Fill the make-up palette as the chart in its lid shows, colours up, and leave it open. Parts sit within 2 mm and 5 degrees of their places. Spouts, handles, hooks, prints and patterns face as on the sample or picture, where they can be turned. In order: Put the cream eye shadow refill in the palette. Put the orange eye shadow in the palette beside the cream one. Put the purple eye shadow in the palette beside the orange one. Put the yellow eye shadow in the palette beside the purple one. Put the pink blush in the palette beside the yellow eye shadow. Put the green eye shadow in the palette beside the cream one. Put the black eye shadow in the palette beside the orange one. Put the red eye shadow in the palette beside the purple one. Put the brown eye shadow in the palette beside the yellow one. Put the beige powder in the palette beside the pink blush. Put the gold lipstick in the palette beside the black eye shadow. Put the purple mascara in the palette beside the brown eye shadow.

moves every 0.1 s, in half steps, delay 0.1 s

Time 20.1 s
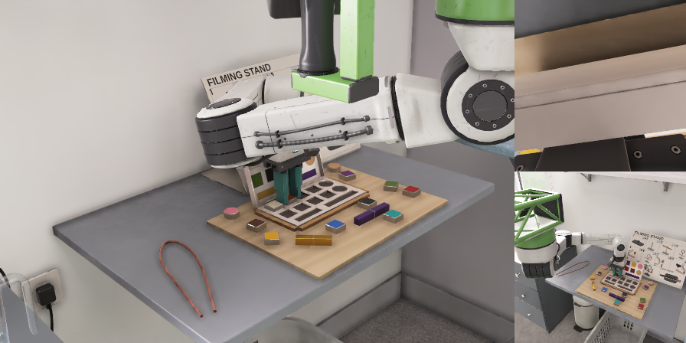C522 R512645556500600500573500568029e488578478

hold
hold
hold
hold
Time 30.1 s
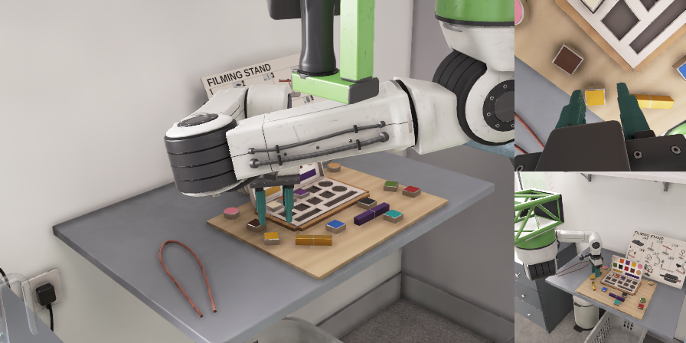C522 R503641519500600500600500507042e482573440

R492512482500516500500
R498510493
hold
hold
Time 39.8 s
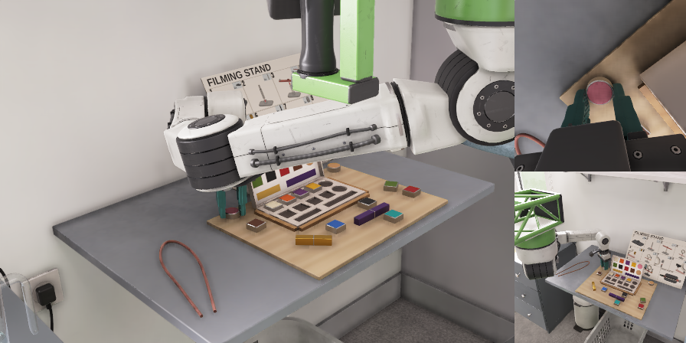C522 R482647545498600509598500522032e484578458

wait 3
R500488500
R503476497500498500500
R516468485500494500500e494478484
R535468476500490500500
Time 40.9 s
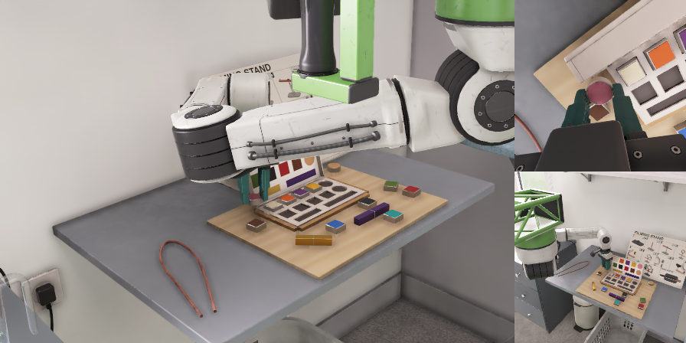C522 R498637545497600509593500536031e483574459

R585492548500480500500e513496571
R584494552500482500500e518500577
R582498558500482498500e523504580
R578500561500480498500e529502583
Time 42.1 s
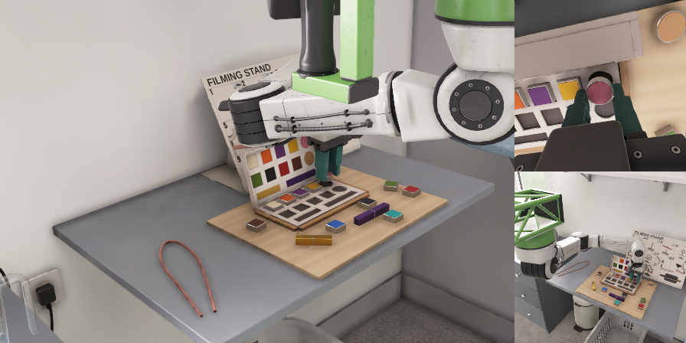C522 R535642577494600506574500568031e500578500

hold
R500502500
R500500500
hold
R500500498
R500504498
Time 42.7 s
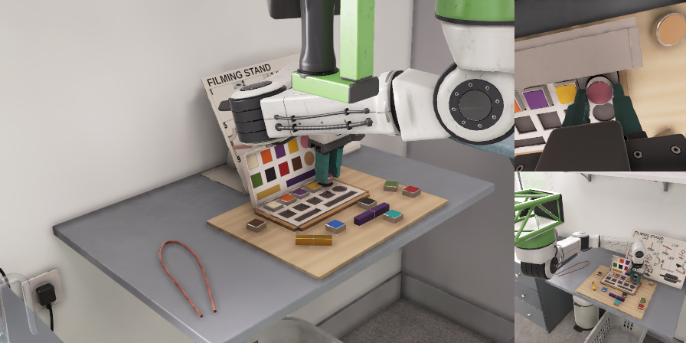C522 R535643577494600506574500568031e500578500

R500510500
R498514500
R500514500
hold
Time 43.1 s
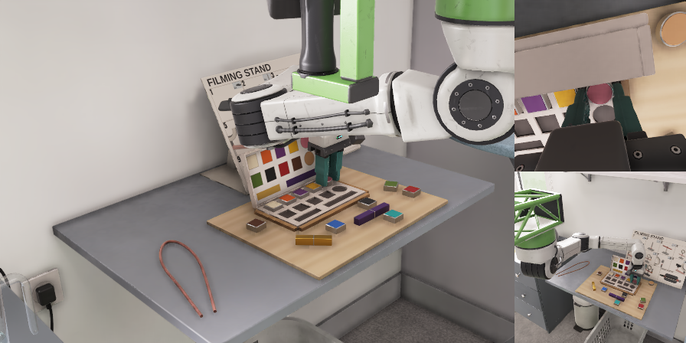C522 R535645577494600506574500568031e501579500

hold
hold
R500500500500498500510
R500500500500498500503
hold
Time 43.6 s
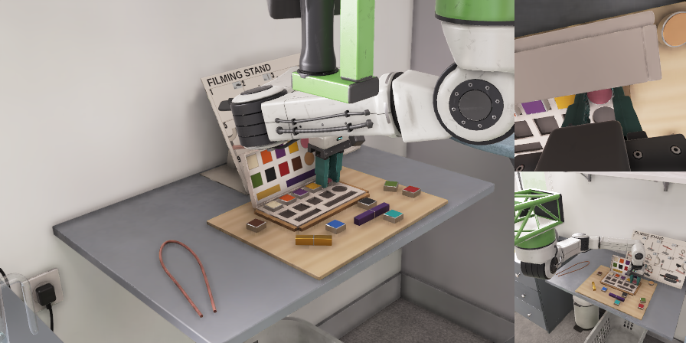C522 R535646577494600506573500568031e501580500

hold
hold
hold
hold
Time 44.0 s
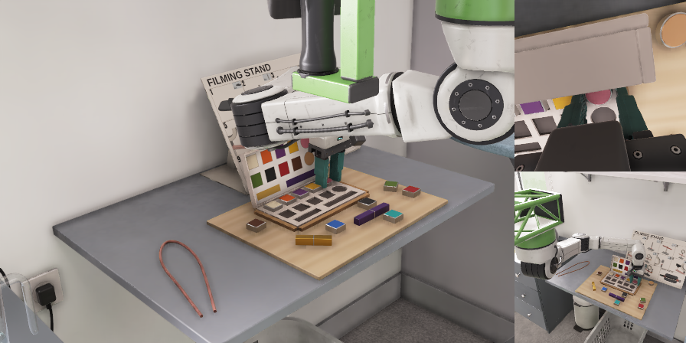C522 R535646577494600506573500568034e501580500

hold
R500488500
R504476499
R519470497500492500500
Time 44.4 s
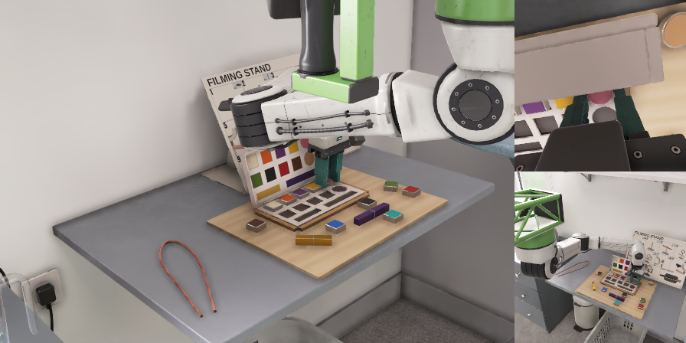C522 R535644577494600506573500568034e501579500

R541472494499484498500
R566478492497478497500
R583486488495474497507e527500533
R590494487497472495500e529500534
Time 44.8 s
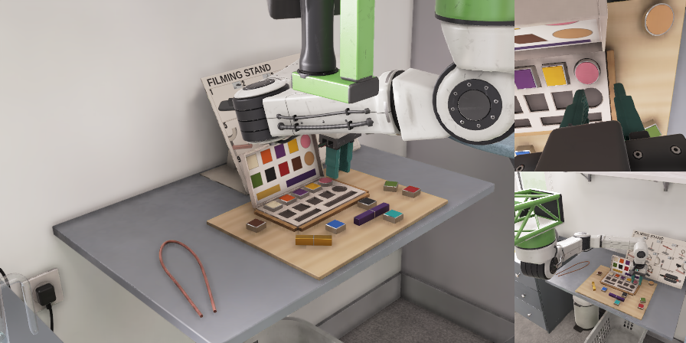C522 R543639576495600505566500575034e503578503

R590498487497472495500e531508533
R583504488497472495500
R575508490497472495500
R555512493499476496500
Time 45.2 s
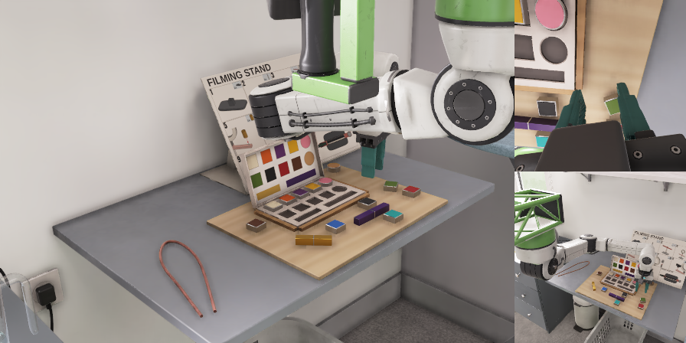C522 R562639573497600501549500587041e509580510

R536516495499480496500
R517514498499488498500
R506510500
hold
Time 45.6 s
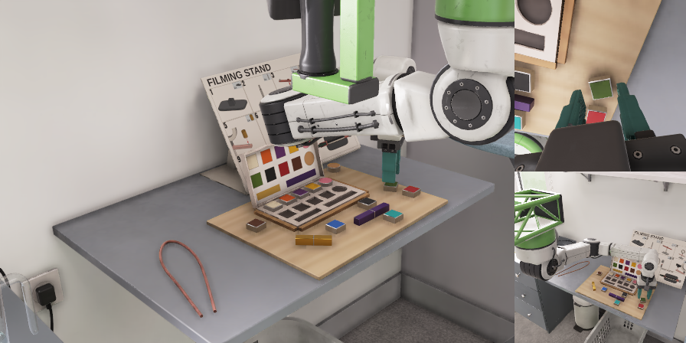C522 R570642572500600500535500594041e513583512

hold
hold
R500510500
R500520500500502500492
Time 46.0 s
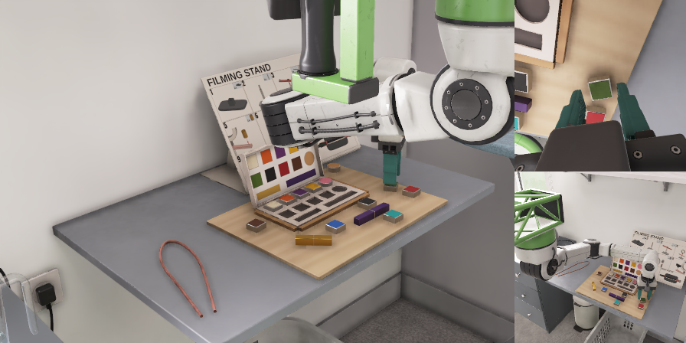C522 R571643572500600500535500594041e514584512

R500522500
R500516500
hold
hold
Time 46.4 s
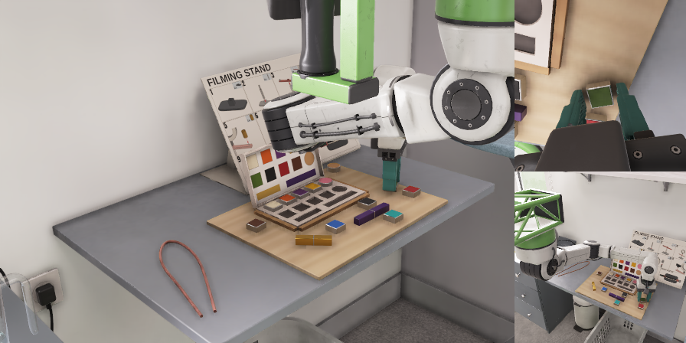C522 R571647572500600500536500593033e514586512

R500500500500500500491
hold
hold
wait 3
R500488500
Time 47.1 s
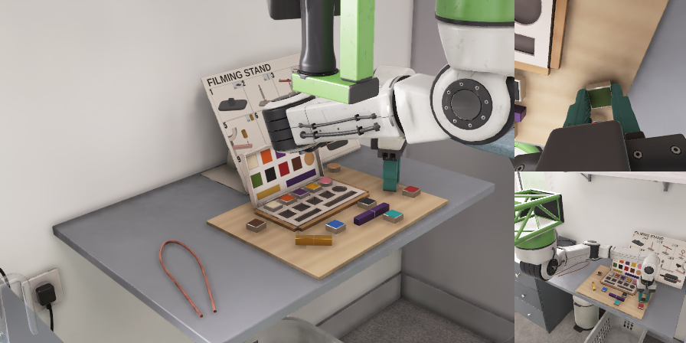C522 R571647572500600500536500593029e514586512

R497476497e494484500
R476472488500504500500e477480486
R452474476500510500500e459480467
R427478463500516500500
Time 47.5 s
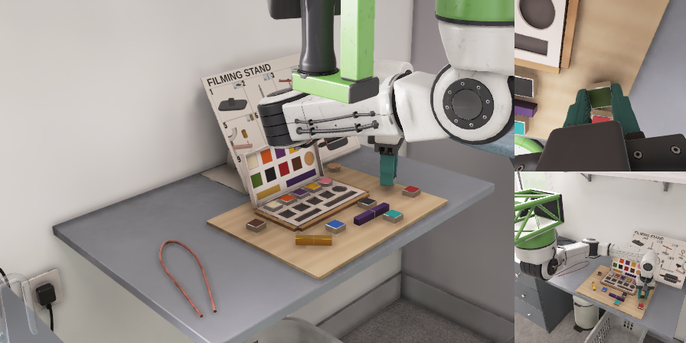C522 R566642569500600500539500592029e509583509

R410484455500518500500
R403490451500518500500
R404494449500520500500e442486419
R404496449498520500500
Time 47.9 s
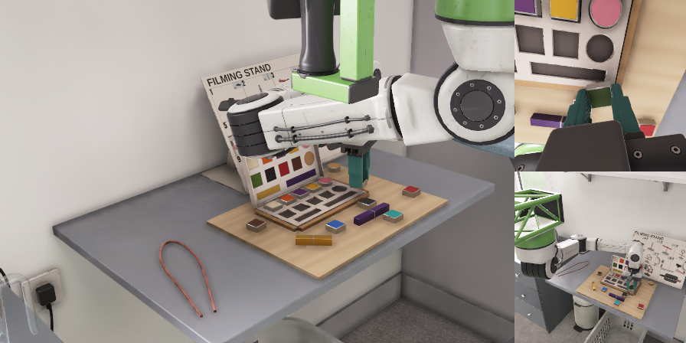C522 R548640561500600501550499587029e499582497

R401496450498518500500
R403500451500518500500
R405502451500518502500e467490419
R410504455500520502500e473486427
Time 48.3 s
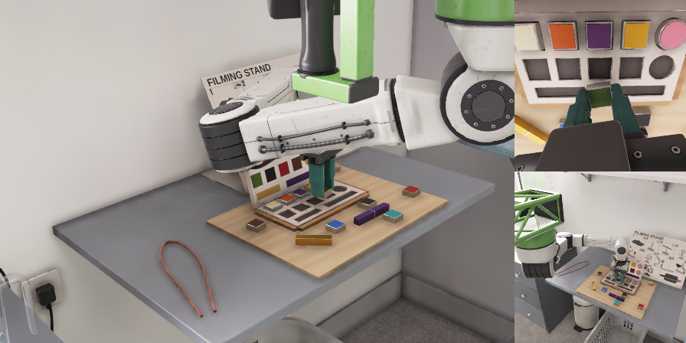C522 R525640549500600500563500577029e488580475

R421506462500520500500e481492437
R439510470500516500500e487498451
R460514480500512500500e493500469
R480512489500508502500
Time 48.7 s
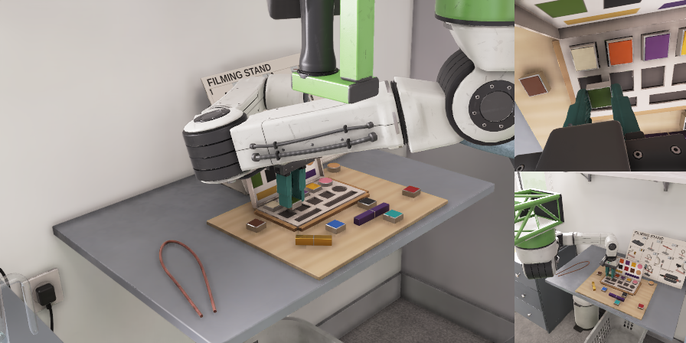C522 R511642542500600500572499569029e485579464

R495508497
R500504500
hold
hold
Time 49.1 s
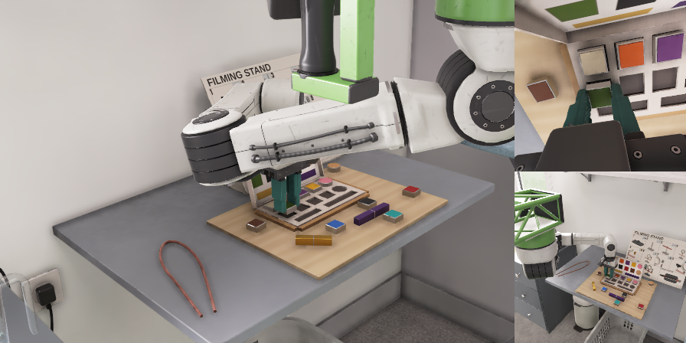C522 R510643542499600500573500568029e485579464

hold
R500506498
R500510498
R500514500
R500512500
R500508500
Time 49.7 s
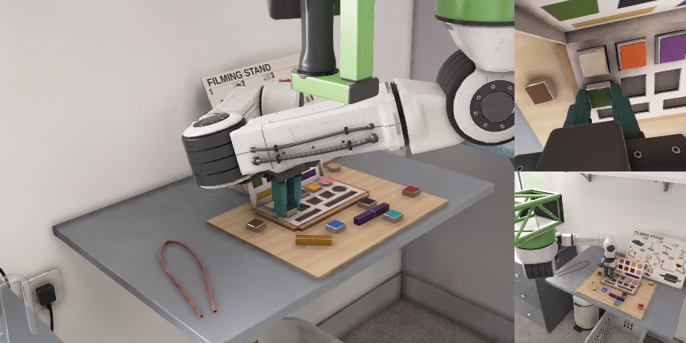C522 R511645542500600500573500568029e485580464

hold
hold
R500500500
hold
hold
hold
R500500500500500500510
R500500500500500500503
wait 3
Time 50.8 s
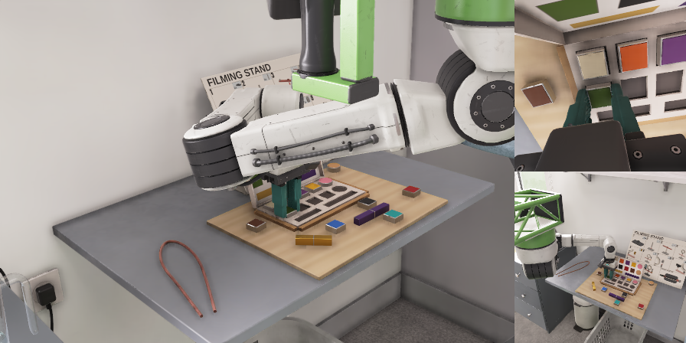C522 R511646542500600500573500568031e485581464

hold
hold
R500488500
R506476501
R526470504
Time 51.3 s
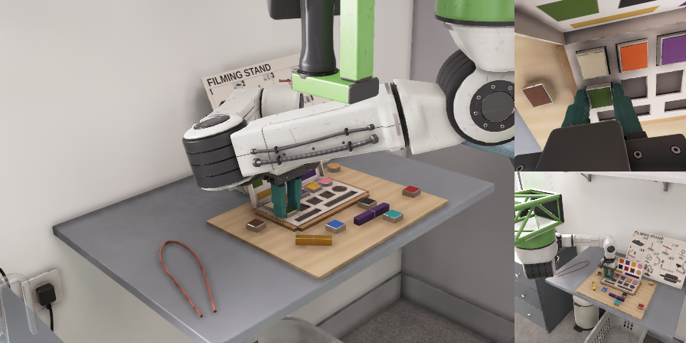C522 R511645542500600500573500568032e485580464

R553472511
R580478518500498498500
R600486521500498498510e516498560
R610492523
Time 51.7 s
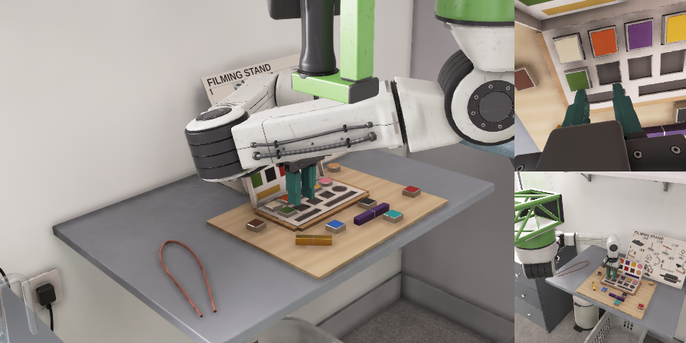C522 R521639544500600500573500568032e486579469

R610496523500498500500
R600504521
R588508518
R566512515500498500500e527506550
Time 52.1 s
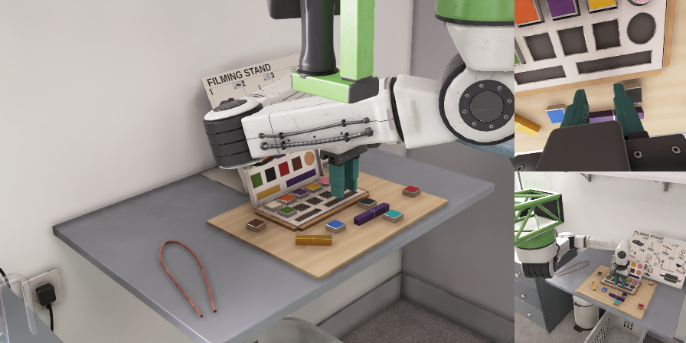C522 R543639549500600500572500569038e492581484

R545516511e520506534
R521514505
R508510500
R500504500
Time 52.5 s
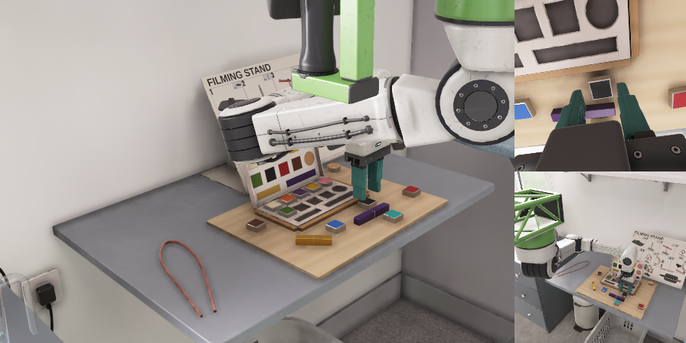C522 R554642551500600500571500570042e496583492

hold
R500500500
hold
hold
R500510498
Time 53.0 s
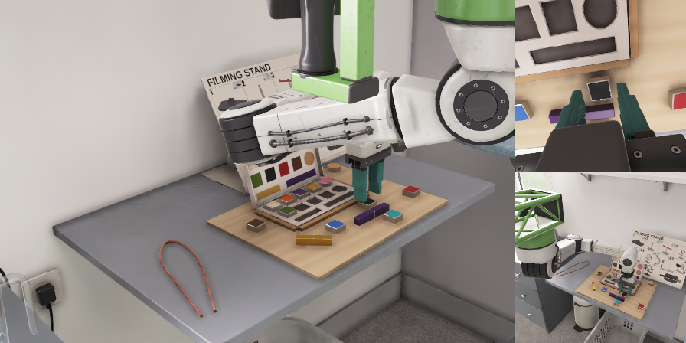C522 R554643551500600500571500570042e496583492

R500520498500502500492
R500522500
R500516500
hold
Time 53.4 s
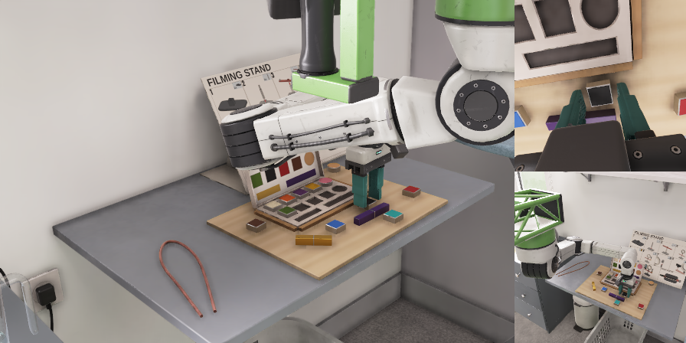C522 R554647551500600500572500569039e497585491

R500502500
R500500500500500500491
hold
hold
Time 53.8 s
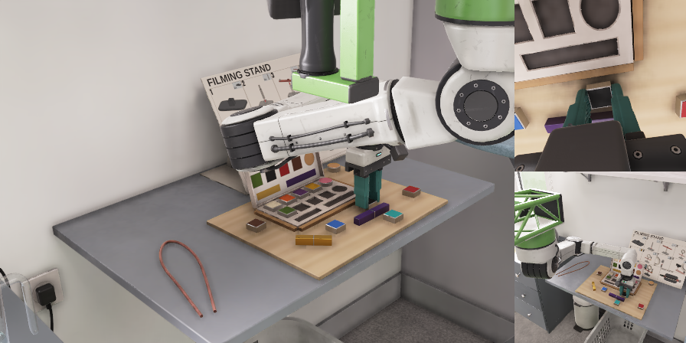C522 R554647551500600500572500569029e497586491

hold
R500500500500500500496
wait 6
R500488500
R496476499
R480470497
R460470496
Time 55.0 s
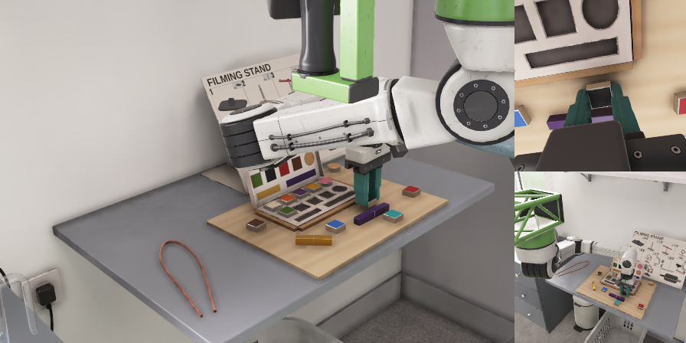C522 R553644551500600500572500569029e496584490

R437476497e475476467
R419484496e472476456
R409492494
R409496494500502500500
